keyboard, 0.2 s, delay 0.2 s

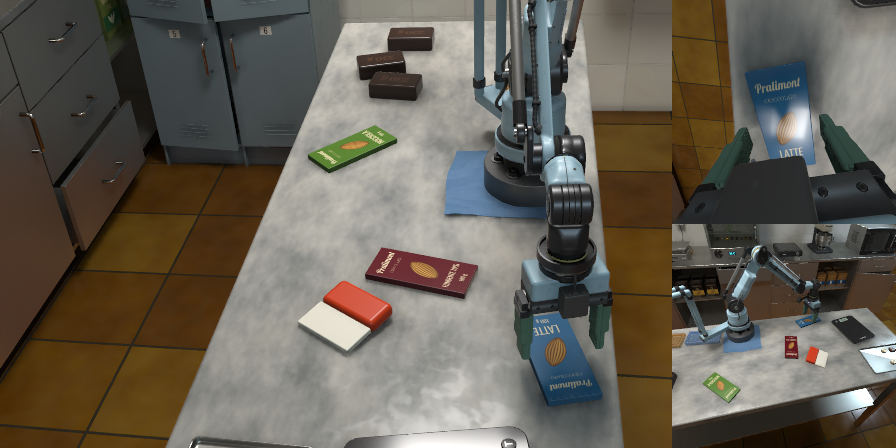R 213 817 851, 0 100 0, -99 0 -11, 85. Camera 1757, -5 58 81, 100 9 0

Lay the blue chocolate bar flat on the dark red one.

> a1 r1 w7
